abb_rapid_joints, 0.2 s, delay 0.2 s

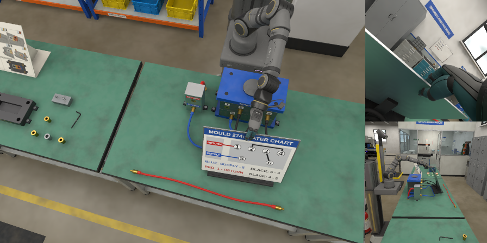R joints -55 33 -53 86 -5 15 36, 658 113 270, 41 -7 -91, 89 -16 42, 0, tips 11 33 104, 17 43 105, 3 46 106. Torso joints 582. Base. Camera 1067 21 1268, -37 -17 -91, -27 96 -7
MoveAbsJ [-55.1,33.4,-52.9,85.5,-5.3,15.3,36.1], vmax, fine, tool0;
g_MoveTo 0.0;
Set_thumb [11.3,32.7,104.5];
Set_index [17.3,42.6,104.8];
Set_middle [3.0,46.3,105.8];
Set_torso [582.0];
Set_base [0.0,0.0,0.0];

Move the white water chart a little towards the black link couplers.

MoveAbsJ [-55.9,32.2,-53.9,86.4,-5.9,15.5,35.9], vmax, fine, tool0;
Set_thumb [18.9,67.8,83.4];
Set_index [16.1,22.4,92.8];
Set_middle [4.6,31.0,96.6];
